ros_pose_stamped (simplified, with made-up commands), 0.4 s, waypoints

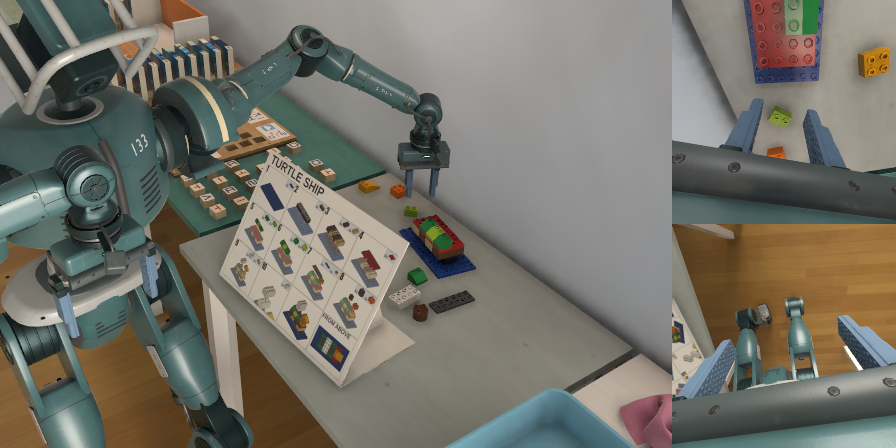R 330 -124 1112, 0 0 -100, 0 -100 0, 110. L 165 730 859, 0 0 -100, -60 -80 0, 45. Base. Camera 1105 -446 1795, -59 57 -57, 69 73 1
right_pose: {position: {x: 0.3296, y: -0.1238, z: 1.1120}, orientation: {x: -1.000, y: 0.000, z: 0.000, w: 0.001}}
right_gripper: {position: 0.1100}
left_pose: {position: {x: 0.1647, y: 0.7303, z: 0.8595}, orientation: {x: -0.949, y: 0.316, z: 0.000, w: 0.000}}
left_gripper: {position: 0.0446}
base: {forward: 0.0000, left: 0.0000, turn_left: 0.000}

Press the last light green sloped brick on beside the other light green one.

right_pose: {position: {x: 0.3299, y: -0.1236, z: 1.1119}, orientation: {x: -1.000, y: 0.000, z: 0.000, w: 0.000}}
left_pose: {position: {x: 0.1185, y: 0.7575, z: 0.8018}, orientation: {x: -0.895, y: 0.446, z: -0.001, w: 0.001}}
